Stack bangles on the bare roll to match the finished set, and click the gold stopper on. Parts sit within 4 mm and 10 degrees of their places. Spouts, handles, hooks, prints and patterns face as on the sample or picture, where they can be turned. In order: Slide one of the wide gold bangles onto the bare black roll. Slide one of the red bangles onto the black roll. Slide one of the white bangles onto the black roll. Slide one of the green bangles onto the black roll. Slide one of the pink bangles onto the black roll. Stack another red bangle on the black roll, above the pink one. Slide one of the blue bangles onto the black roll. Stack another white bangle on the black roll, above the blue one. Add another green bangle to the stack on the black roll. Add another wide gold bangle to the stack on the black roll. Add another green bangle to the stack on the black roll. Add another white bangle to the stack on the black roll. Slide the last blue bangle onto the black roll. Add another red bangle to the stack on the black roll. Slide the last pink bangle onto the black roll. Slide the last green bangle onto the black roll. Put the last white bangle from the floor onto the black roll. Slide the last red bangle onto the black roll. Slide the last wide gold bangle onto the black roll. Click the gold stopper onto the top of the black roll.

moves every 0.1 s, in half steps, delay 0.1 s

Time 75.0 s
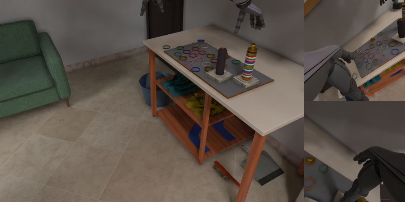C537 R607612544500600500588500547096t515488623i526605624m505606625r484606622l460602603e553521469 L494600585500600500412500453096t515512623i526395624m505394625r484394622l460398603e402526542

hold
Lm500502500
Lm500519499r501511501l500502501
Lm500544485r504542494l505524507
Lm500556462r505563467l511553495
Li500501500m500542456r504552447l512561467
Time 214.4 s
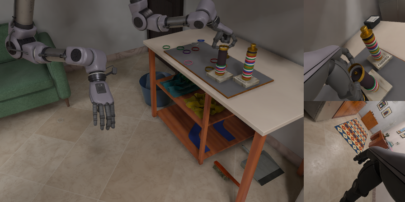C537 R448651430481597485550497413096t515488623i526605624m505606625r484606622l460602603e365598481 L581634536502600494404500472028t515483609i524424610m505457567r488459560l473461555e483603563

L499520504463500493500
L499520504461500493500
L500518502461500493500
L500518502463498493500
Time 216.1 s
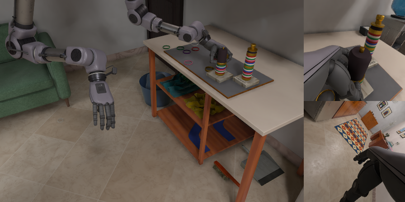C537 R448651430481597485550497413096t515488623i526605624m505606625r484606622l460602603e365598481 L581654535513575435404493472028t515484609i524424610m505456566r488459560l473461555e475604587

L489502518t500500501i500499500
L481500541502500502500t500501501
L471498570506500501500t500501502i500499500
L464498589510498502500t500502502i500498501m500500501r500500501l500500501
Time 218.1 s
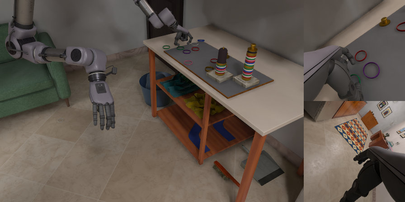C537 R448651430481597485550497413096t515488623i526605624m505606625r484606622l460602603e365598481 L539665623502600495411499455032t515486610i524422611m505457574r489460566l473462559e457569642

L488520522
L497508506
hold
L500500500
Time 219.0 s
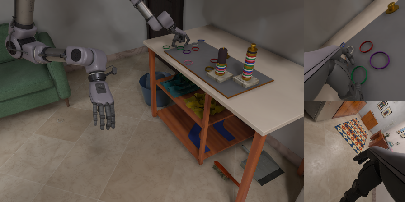C537 R448651430481597485550497413096t515488623i526605624m505606625r484606622l460602603e365598481 L537671628500600500412500453032t515486610i524422611m505457574r489460566l473462559e454573640

L500512500
hold
L500502500
hold
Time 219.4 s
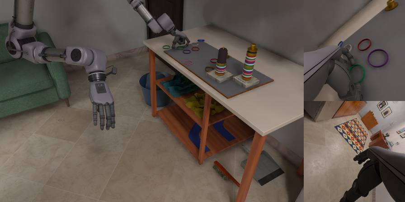C537 R448651430481597485550497413096t515488623i526605624m505606625r484606622l460602603e365598481 L537674627500600500412500453032t515486610i524422611m505457574r489460566l473462559e454575637

Lt500498499i500501499
L500504500t500495499i500504499
L500506500
Lt500496499i499504499
Lt500499500i500501500
L498504500t501498500i500502500m500500497r500499498l500500498
Lt501496499i500504499r500500497
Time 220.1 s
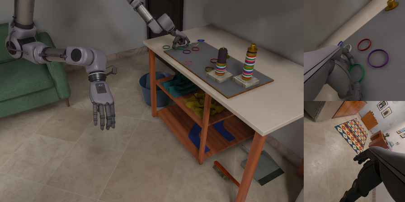C537 R448651430481597485550497413096t515488623i526605624m505606625r484606622l460602603e365598481 L537674627500600500412500453028t515483609i524424610m505457574r489460566l473462559e454576637

Lm500500497l500500497
L498500500502500500500m500500497r500500497
L499482496
L504462489m500500497r500499498l500499498
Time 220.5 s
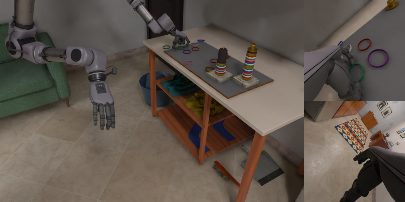C537 R448651430481597485550497413096t515488623i526605624m505606625r484606622l460602603e365598481 L537674627500600501412500453027t515483608i524424609m505457570r489460562l473462556e454576637

L519452463500502500500
L534452435500504500500
L542454414500506500500
L542454410500506500500
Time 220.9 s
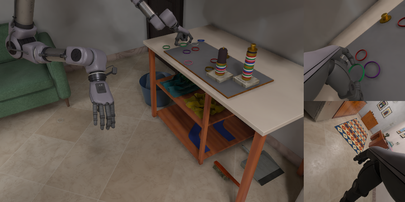C537 R448651430481597485550497413096t515488623i526605624m505606625r484606622l460602603e365598481 L542664618500600501411501455027t515483608i524424609m505457568r488459561l473461554e456574639

L542454410500506500500
L542454412500506500500
L542456412500506500500
L544454410500506500500
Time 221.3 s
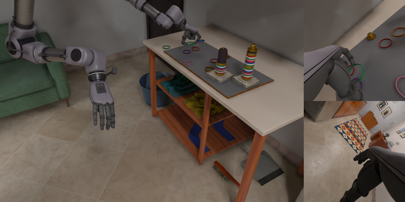C537 R448651430481597485550497413096t515488623i526605624m505606625r484606622l460602603e365598481 L550654599500600501409501459027t516483608i524424609m505457567r488459561l473461554e459583631

L544454410500506500500
L544454412500506500500
L542454410500506500500
L542454410500506500500
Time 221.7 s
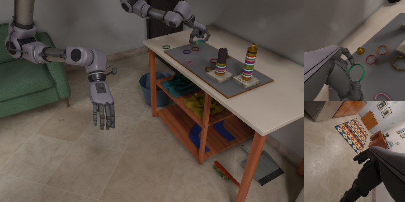C537 R448651430481597485550497413096t515488623i526605624m505606625r484606622l460602603e365598481 L560645580500600501407501463027t516483608i524424609m505457567r488459561l473461554e464595614

L542456412498506500500
L544456412500506500500
L544458412500506500500
L545460408500506500500
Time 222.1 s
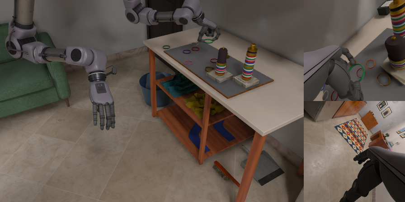C537 R448651430481597485550497413096t515488623i526605624m505606625r484606622l460602603e365598481 L568635562500600500406500467027t516483608i524424609m505457567r488459561l473461554e472603592

L545472408500506500500
L545482408500506500500
L539494419500506500500
L532502437
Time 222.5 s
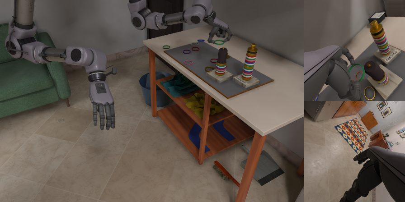C537 R448651429481597485550497413096t515488623i526605624m505606625r484606622l460602603e365598481 L578630542500600500404500471027t516483608i524424609m505457567r488459561l473461554e481604569

L516516464
L504524489
L498518502
hold
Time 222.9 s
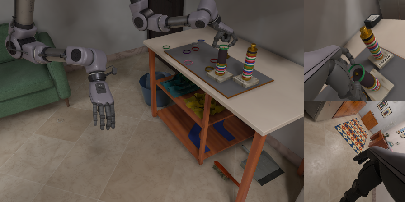C537 R448651430481597485550497413096t515488623i526605624m505606625r484606622l460602603e365598481 L581633536500600501404500472027t516483608i524424609m505457567r488459561l473461554e484602560

L502500500
hold
L500502502498502500500
L500506502494502499500
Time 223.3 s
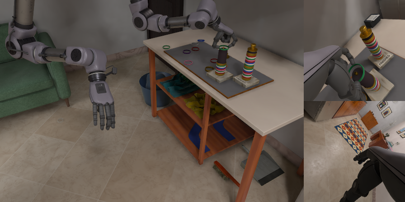C537 R448651430481597485550497413096t515488623i526605624m505606625r484606622l460602603e365598481 L581633536500600500404500472027t516483608i524424609m505457567r488459561l473461554e484602561

L499510504486500498500
L500514502476500496500
L499518504467500494500
L499522504463500493500
